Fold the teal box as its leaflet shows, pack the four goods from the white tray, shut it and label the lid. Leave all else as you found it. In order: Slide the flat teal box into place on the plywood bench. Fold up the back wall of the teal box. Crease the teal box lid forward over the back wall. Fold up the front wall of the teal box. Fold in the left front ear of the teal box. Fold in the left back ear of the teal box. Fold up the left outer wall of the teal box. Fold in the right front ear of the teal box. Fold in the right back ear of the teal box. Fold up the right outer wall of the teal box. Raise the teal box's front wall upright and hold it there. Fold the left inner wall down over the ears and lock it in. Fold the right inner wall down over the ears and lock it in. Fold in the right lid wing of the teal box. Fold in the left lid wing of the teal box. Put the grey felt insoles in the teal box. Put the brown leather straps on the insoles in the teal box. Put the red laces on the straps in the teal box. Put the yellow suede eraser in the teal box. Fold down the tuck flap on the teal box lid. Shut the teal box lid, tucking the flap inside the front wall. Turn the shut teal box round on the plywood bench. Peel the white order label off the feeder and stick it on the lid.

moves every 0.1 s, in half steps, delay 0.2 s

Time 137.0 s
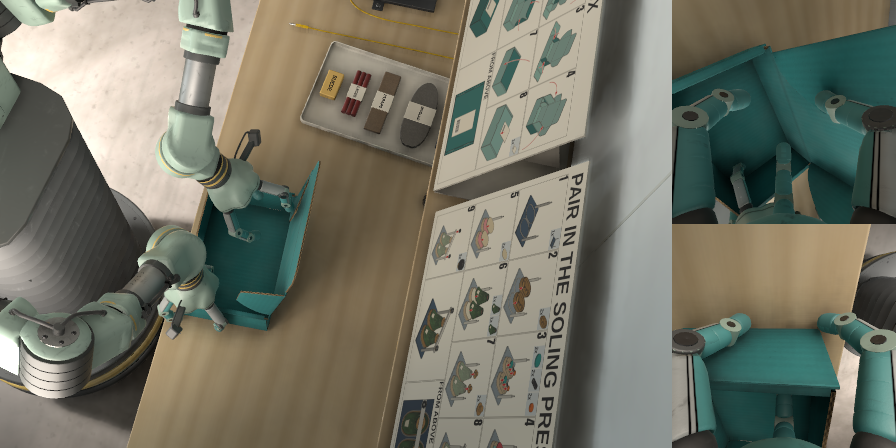C570 R453897345507599486428515568067t500455647i539523647m471519645e416800305 L480866385549587490587452508074t500545647i539477647m461477647e457778452

Rm494507503 L435486603499462540500
Rm491508504 L446488601510470541500t500498500
Rm488509504 L459488585515480536500
Rm485510504 L469488565518488531500t500497500
Rm482510504 L480492539513494520500
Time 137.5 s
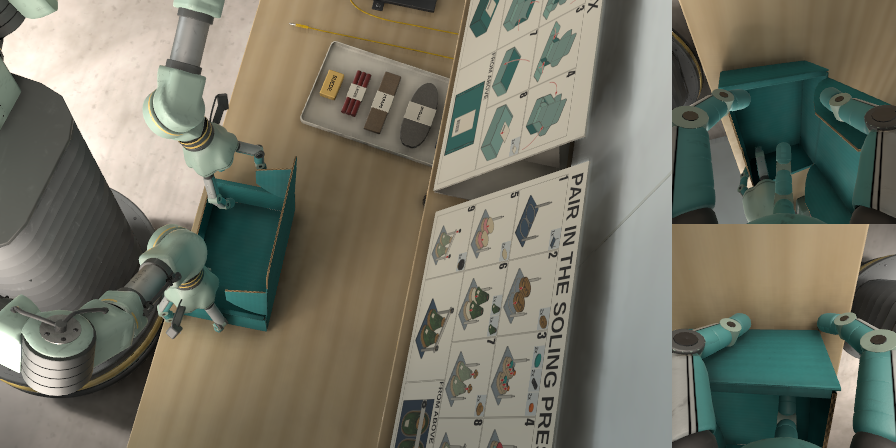C570 R453897345507599485428515567065t500455647i539523647m476520644e416800305 L467864402530595494591473532076t500547647i539477647m461477647e455777469

Rm480511503 L489494521508496512500
Rm478512503
Rm476512503
Rm474512503
Rm472513503 L498498499
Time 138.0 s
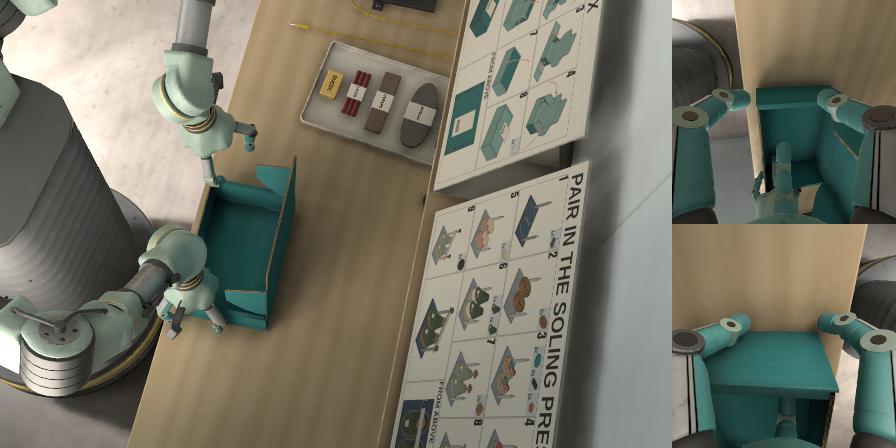C570 R452897344506599485428515567067t500455647i539523647m473521644e416800305 L463863408519598501592482534074t500545647i539477647m461477647e454776472

R499506504m470513502 L497498503
R503492499497498501500m469513502 L485496516
R504474495497496501500m469512501 L469494533
R506448491497494501500m472510500e496458500 L449490557e482490551
R503422493498492499500e490438498 L432486576500494500500e473486571
